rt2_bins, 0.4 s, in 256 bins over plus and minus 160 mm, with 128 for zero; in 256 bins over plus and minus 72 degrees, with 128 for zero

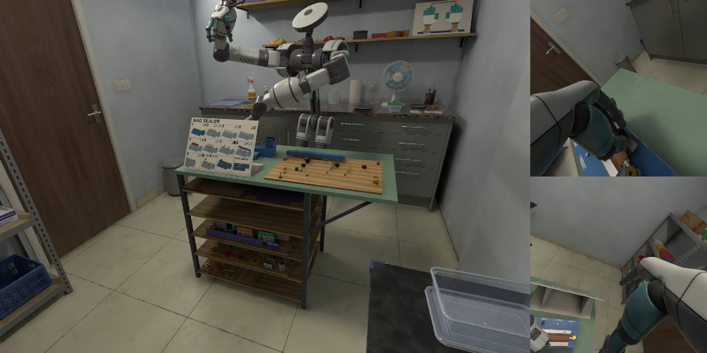R 649 -221 1495, 0 0 -100, 100 0 0, 119, tips 21 -14 152, 30 130 154, 6 130 155. L 604 -78 918, 1 1 -100, 7 100 1, 14, tips 22 -41 153, 33 -75 154, 9 -76 154. Base. Camera 1834 1043 1395, -70 -58 -41, -63 78 -4

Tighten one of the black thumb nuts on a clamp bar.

0 128 128 128 128 128 128 0 128 128 128 128 128 128 128 128 128 129 128 128 128 129 71 254 128 128 128 128 128 128 128 128 128 128 128 128
